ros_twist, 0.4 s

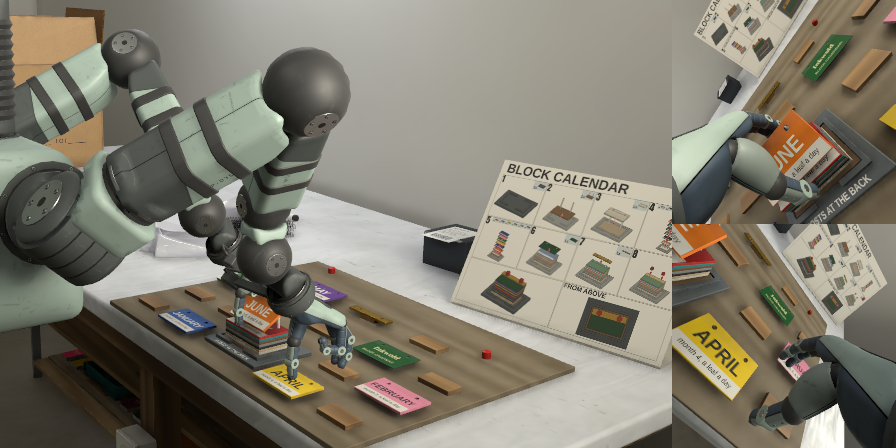R 410 -219 67, 0 0 -100, 100 -1 0, 66, tips 12 0 104, 20 78 105, 6 79 105, -8 34 55. L 456 -11 70, 2 2 -100, -100 0 -2, 68, tips 13 0 105, 20 -82 105, 5 -79 105, -9 -34 57. Base. Camera -303 -1130 566, 61 75 -25, 78 -62 4

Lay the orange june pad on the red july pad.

right_twist: {linear: {x: -0.002, y: 0.000, z: 0.001}, angular: {x: 0.00, y: 0.00, z: 0.00}}
right_gripper: {position: 0.066}
right_thumb: {thumb_x: 0.000, thumb_y: 0.000, thumb_z: 0.000}
right_index: {index_x: 0.000, index_y: 0.000, index_z: 0.000}
right_middle: {middle_x: 0.000, middle_y: 0.000, middle_z: 0.000}
right_ring: {ring_x: 0.000, ring_y: 0.000, ring_z: 0.000}
left_twist: {linear: {x: -0.011, y: 0.001, z: 0.086}, angular: {x: 0.00, y: 0.00, z: -0.01}}
left_gripper: {position: 0.066}
left_thumb: {thumb_x: 0.000, thumb_y: 0.000, thumb_z: 0.000}
left_index: {index_x: 0.000, index_y: 0.007, index_z: 0.000}
left_middle: {middle_x: 0.000, middle_y: 0.000, middle_z: 0.000}
left_ring: {ring_x: 0.002, ring_y: 0.002, ring_z: -0.006}
cmd_vel: {linear: {x: 0.000, y: 0.000}, angular: {z: 0.000}}
